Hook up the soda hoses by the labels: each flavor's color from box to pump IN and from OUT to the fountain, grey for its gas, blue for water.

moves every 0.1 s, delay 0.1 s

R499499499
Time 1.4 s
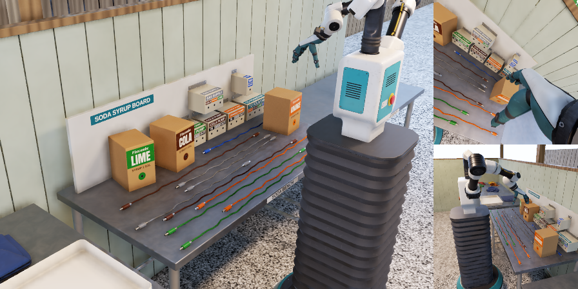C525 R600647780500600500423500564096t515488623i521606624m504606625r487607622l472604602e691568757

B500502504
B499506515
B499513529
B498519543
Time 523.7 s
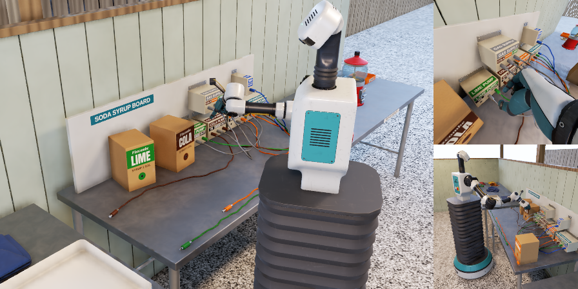C525 R495701747447584511518498598011t514529624i515565626m507544574r490540565l479539559e593669689

R484512469500481499500
R485513469499481498500
R484512469499481498500
R484512469500481499500
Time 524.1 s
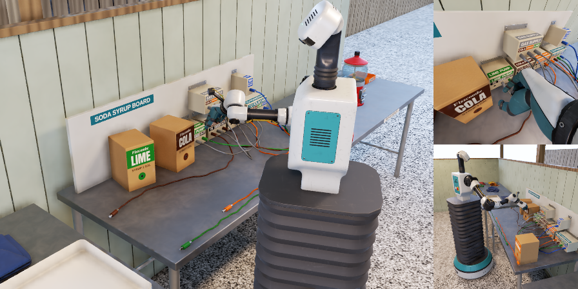C525 R488706734449586496490499599011t514529624i515565626m507544574r490540565l479539559e593674686

R484512469500481499500
R485512469500481498500
R484511469500481498500
R484511469500481499500
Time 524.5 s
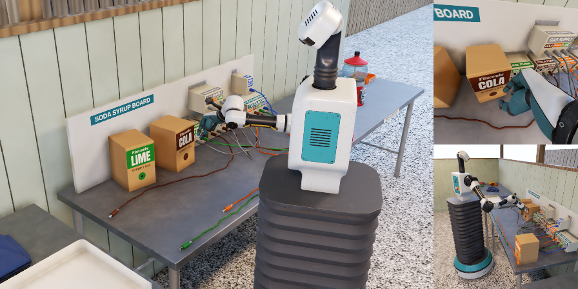C525 R482712720454587482463499593011t514529624i515565626m507544574r490540565l479539559e590681680

R484512468500481499500
R484513468500481498500
R483513468500481498500
R483512468500480498500
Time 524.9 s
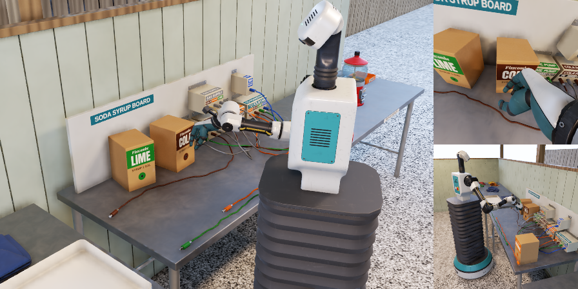C525 R475718707462588470438500579011t514529624i515565626m507544574r490540565l479539559e584687674

R484512469500481499500
R485511470500482499500
R491506481500489499500
R496500492
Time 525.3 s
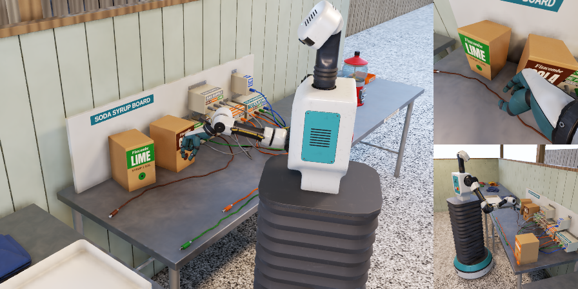C525 R469724694473588461420502560011t515529624i515565626m507544574r490540565l479539559e576692668

R500499499500499500500
hold
hold
hold
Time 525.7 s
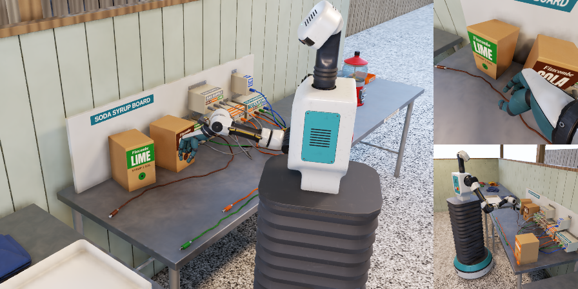C525 R469724693474588461419502558011t514529624i515565626m507544574r490540565l479539559e576691668

hold
hold
R500499500
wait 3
B502503503
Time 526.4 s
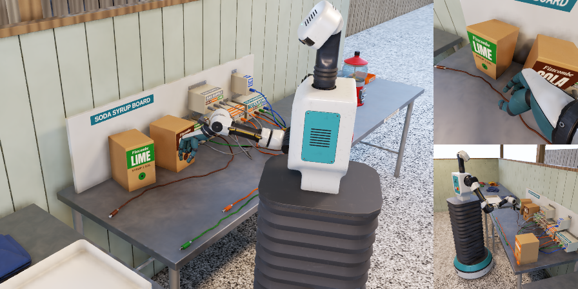C525 R468724694474588461419502558011t514529624i515565626m507544574r490540565l479539559e576691668

B506514513
B512528526
B517540537
B520548544
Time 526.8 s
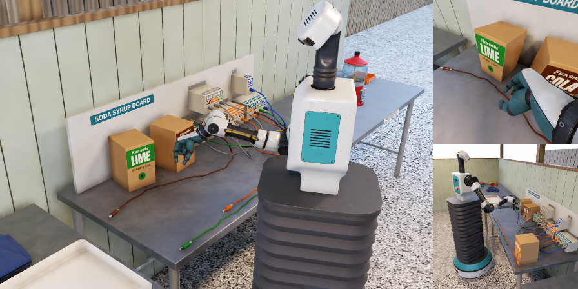C525 R461724686475588459417502555011t514529624i515565626m507544574r490540565l479539559e568692663

B522552547
B521549545
B517542538
B512530528
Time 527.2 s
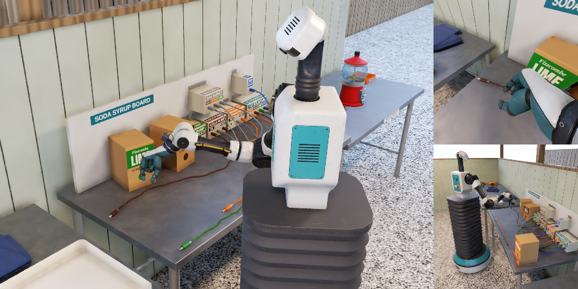C525 R430724644482588457409502542011t515529624i515565626m507544574r490540565l479539559e539691638

B506515515
hold
hold
hold
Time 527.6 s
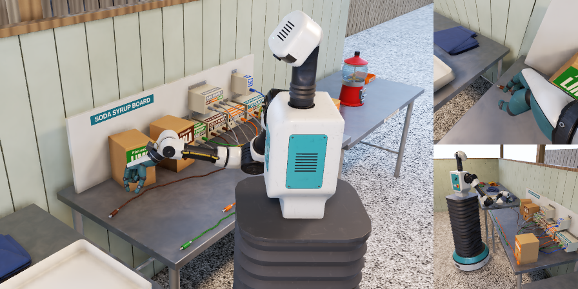C525 R425724634484588456408502538011t514529624i515565626m507544574r490540565l479539559e535691634

hold
hold
hold
hold
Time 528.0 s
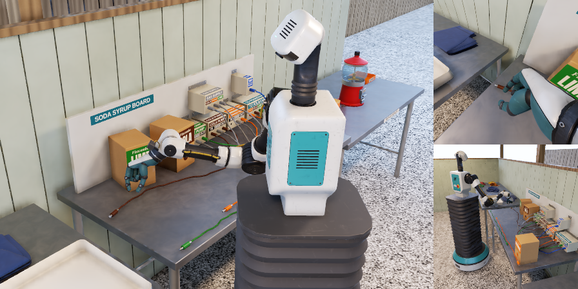C525 R425724634484588456408502539011t514529624i515565626m507544574r490540565l479539559e535691634

hold
R499501502
R488512510
R477523518
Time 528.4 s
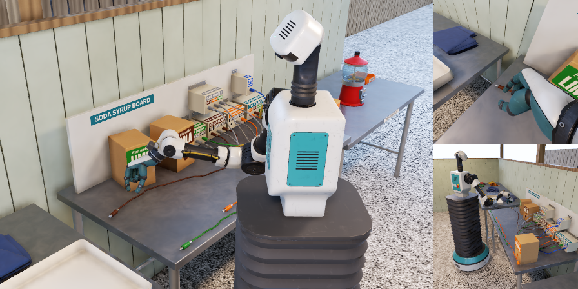C525 R424725635483588456408502538011t515529624i515565626m507544574r490540565l479539559e533691633

R473527520
R476524518
R482519515
R488513512
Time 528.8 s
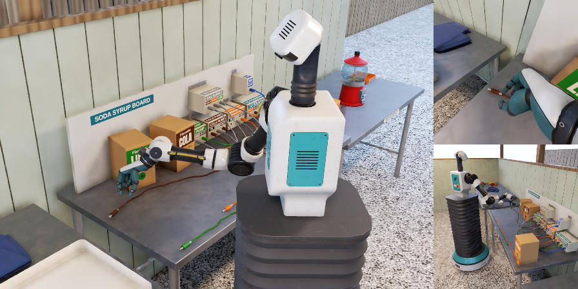C525 R413736643484588455408502538011t514529624i515565626m507544574r490540565l479539559e519689629

R492509508
R494506505
R497502502
hold
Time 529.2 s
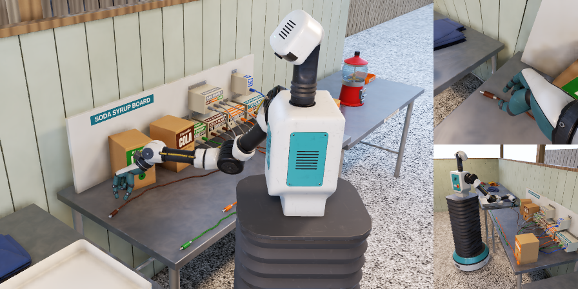C525 R409741647484588456408502538011t514529624i515565626m507544574r490540565l479539559e513687628

hold
hold
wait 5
R498502490500501500500t501499501
R494508482500502500500
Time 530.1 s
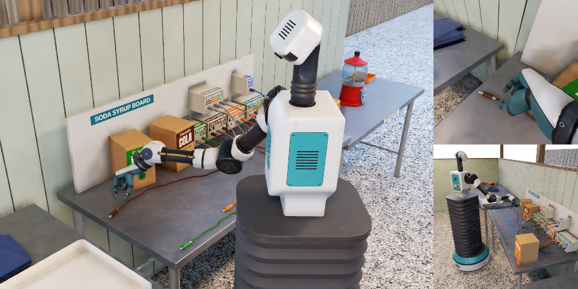C525 R409741647484588456408502539011t515529624i515565626m507544574r490540565l479539559e513687627

R493512479500502500500
R493512482
R496512487500501500500
R498511492
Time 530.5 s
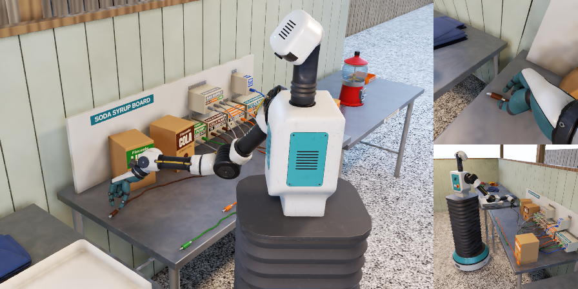C525 R406746639483588456409502541012t515528625i515565626m507544574r490540565l479539559e510689620

R500508497
R501506498
R501505498
R501503498
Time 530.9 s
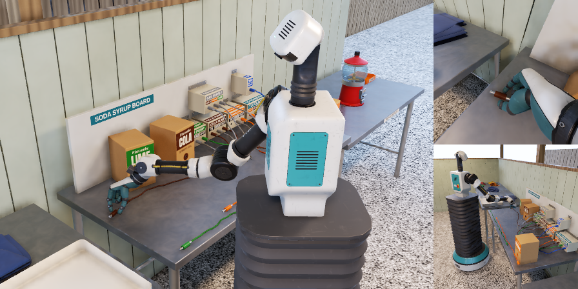C525 R405751638482588456409502541012t515528625i515565626m507544574r490540565l479539559e508688619

Ri500501500
Rt499500499
Ri499502500
hold
Rt500505500i500497500
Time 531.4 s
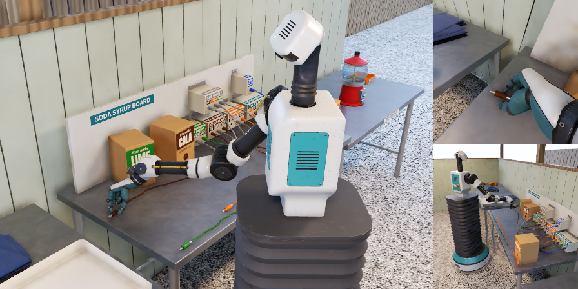C525 R405751638482588456409502541011t515528624i515564625m507544574r490540565l479539559e508688619

R502501499500500499500t500504500
Rt500504500i500497500
Rt499504500i500496500
Rt500503500i500496500
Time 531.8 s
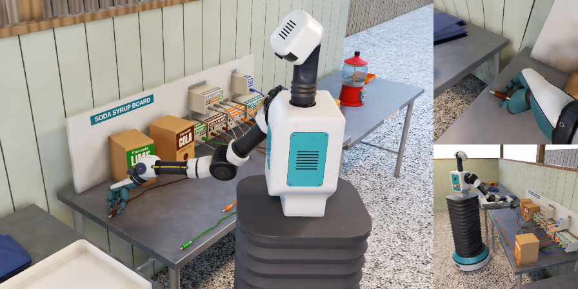C525 R405751638482588456409502541006t515532624i515562625m507544574r490540565l479539559e508688619

Rt500504500i500495500
R503502498t501504499i501495499
Rt502515495i503484494m500500497r500500498l500500498
Rt503525489i505474488r500500497
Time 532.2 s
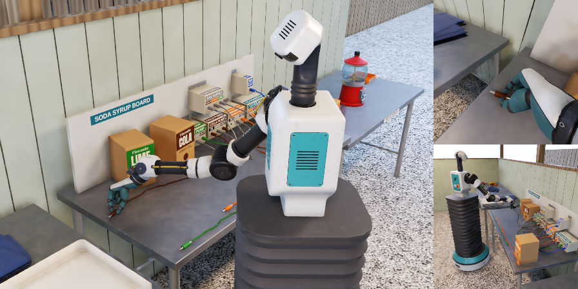C525 R405751638482588456409502541003t516534624i516560626m507544574r490540565l479539559e508688619

Rt503528488i505472487m500500497l501500497
Ri505472487m500500497r500500497
Rm500500497r500500497l501501497
Rm500500497
